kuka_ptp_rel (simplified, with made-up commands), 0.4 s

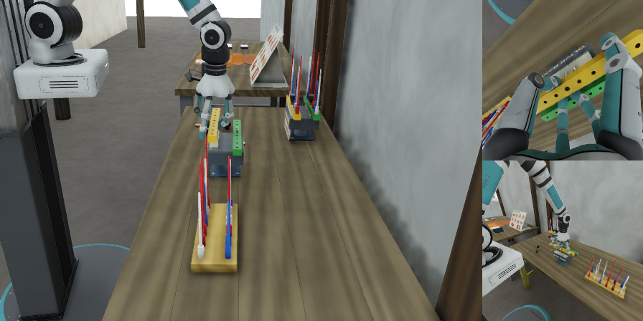R joints 19 27 119 5 36 -13, 489 -132 156, -1 6 -100, 99 -17 -2, 22, tips 0 -19 147, 89 -29 145, 11 15 147, -11 16 146, -89 -29 145. Torso joints 714. Base. Camera 361 -1269 561, 16 89 -42, 98 -17 2

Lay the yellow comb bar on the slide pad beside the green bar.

PTP_REL {A1 -0.03, A2 1.01, A3 -0.07, A4 0.12, A5 -0.94, A6 -0.11}
GRIP(7.5)
